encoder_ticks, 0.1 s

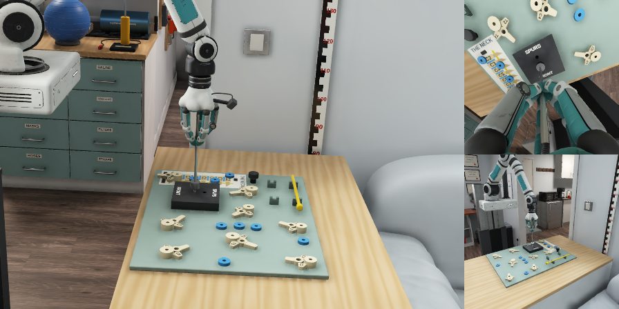R joints -23 35 117 0 28 -167, 483 182 196, 0 -1 -100, -98 -18 0, 3, tips 0 -8 147, 9 -2 147, 6 8 148, -5 8 148, -9 -2 147. Torso joints 872. Base. Camera 529 -1547 802, 3 94 -35, 100 -1 6
1783,2446,3377,2043,2371,154,3,0,-8,147,9,-2,147,6,8,148,-5,8,148,-9,-2,147,872,0,0,2048

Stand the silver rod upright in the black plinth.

1783,2451,3376,2043,2367,154,0,1,5,140,-7,4,136,-5,-8,136,8,-7,134,4,1,139,872,0,0,2048
